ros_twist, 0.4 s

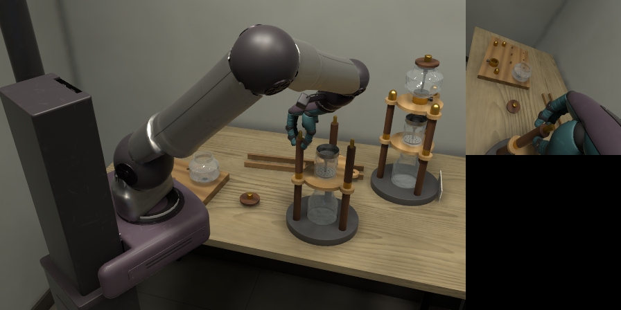R 463 -59 265, -1 3 -100, 14 99 3, 12, tips 15 34 124, 24 61 125, 6 61 125, -10 42 56, -22 42 51. Base. Camera -327 -701 848, 56 64 -52, 74 -68 -3

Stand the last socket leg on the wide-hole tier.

twist: {linear: {x: -0.002, y: -0.001, z: -0.002}, angular: {x: 0.00, y: 0.00, z: 0.00}}
gripper: {position: 0.000}
thumb: {thumb_x: 0.001, thumb_y: -0.035, thumb_z: 0.012}
index: {index_x: 0.005, index_y: 0.018, index_z: 0.008}
middle: {middle_x: 0.001, middle_y: 0.016, middle_z: 0.008}
ring: {ring_x: 0.000, ring_y: 0.000, ring_z: 0.000}
little: {little_x: 0.000, little_y: 0.000, little_z: 0.000}
cmd_vel: {linear: {x: 0.000, y: 0.000}, angular: {z: 0.000}}
